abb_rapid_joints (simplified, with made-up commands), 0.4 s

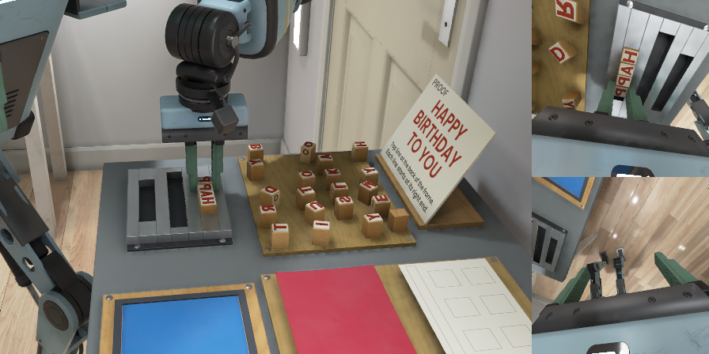R joints 144 49 -86 125 -66 98 -101, 387 -192 194, 0 0 -100, 0 -100 0, 110. L joints 121 35 -93 116 88 -87 36, 444 124 24, -1 1 -100, -70 -71 0, 20. Torso joints 330. Base. Camera 963 -470 493, -50 71 -51, 81 59 4
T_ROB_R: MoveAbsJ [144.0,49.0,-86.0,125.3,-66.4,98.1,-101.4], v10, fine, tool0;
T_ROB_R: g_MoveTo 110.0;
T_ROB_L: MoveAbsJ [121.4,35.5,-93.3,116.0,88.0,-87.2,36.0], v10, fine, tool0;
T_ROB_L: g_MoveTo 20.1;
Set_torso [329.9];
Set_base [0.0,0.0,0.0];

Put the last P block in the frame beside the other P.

T_ROB_L: MoveAbsJ [121.1,35.9,-93.4,116.5,87.2,-86.5,36.1], v10, fine, tool0;
T_ROB_L: g_MoveTo 32.1;
Set_base [-0.1,-0.1,0.0];
